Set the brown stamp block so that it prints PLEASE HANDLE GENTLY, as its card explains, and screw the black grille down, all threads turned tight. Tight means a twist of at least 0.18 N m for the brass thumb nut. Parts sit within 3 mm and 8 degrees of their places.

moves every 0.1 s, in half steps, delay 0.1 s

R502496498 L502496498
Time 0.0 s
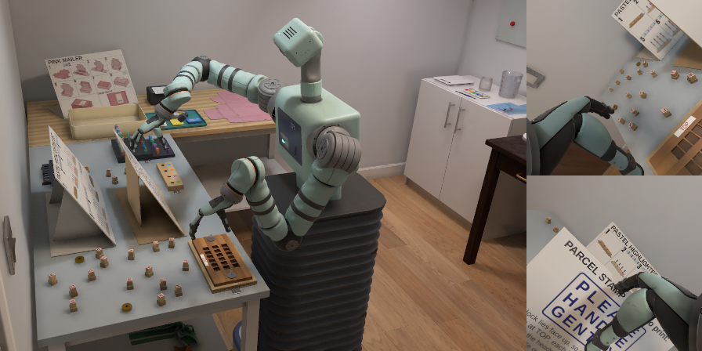C526 R418678655500600500406500466081t513490603i518589604m503590605e453631738 L476697565500600500594500534081t513510603i518411604m503410605e531714592

R512496502
R525496509 L502498500
R532496513
R534496513
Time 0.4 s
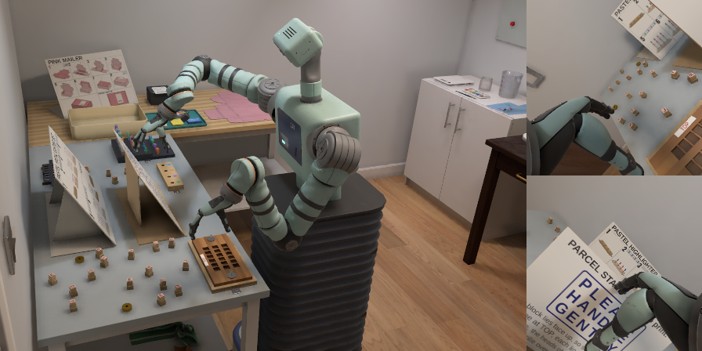C526 R421678657500600500406500466081t513490603i518589604m503590605e454630739 L476697565500600500594500534081t513510603i518411604m503410605e531714592

R525498507
R512498502
hold
hold
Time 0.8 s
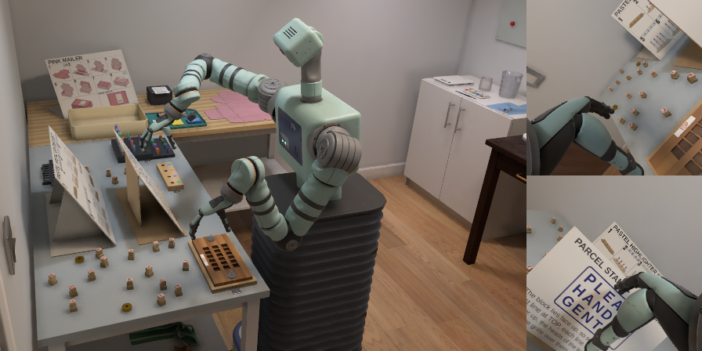C526 R425678658500600500406500466081t513490603i518589604m503590605e455630741 L476697565500600500594500534081t513510603i518411604m503410605e531714591

hold
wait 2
R504494499
R504494499
R504494499
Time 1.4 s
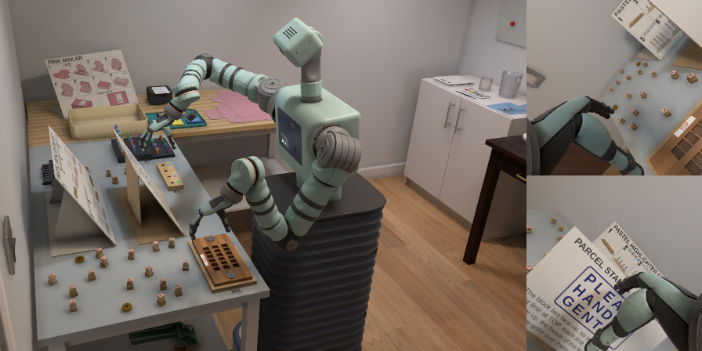C526 R425678658500600500406500466081t513490603i518589604m503590605e455630741 L476697565500600500594500534081t513510603i518411604m503410605e531714591

hold
hold
R502490529 L480484508500498500500
R504484562 L453472519500494500500
